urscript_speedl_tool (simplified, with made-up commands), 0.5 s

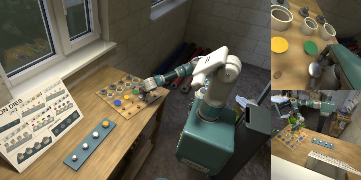R 96 874 953, 0 100 0, -19 0 98, 28, tips 16 17 107, 16 77 107, 7 43 74, -10 40 66, -21 39 60. Base. Camera 889, 4 65 76, 100 -6 0

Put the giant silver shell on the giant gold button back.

speedl(in_tool([0.000, -0.001, 0.003, 0.00, 0.00, 0.00]), a=5)
rq_move(202)
set_thumb([0.000, 0.011, 0.000])
set_index([0.001, -0.015, 0.000])
set_middle([0.000, 0.000, 0.000])
set_ring([0.000, 0.000, 0.000])
set_little([0.000, 0.000, 0.000])
set_base([0.000, 0.000, 0.000])
